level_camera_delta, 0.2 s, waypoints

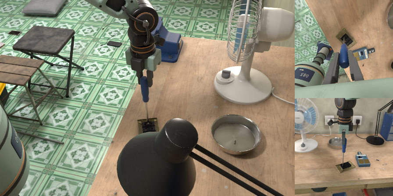R -37 590 670, 0 100 0, 90 0 -43, 19. Camera 775, -4 69 72, 100 5 0

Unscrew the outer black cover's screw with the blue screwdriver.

R500507500500502500481
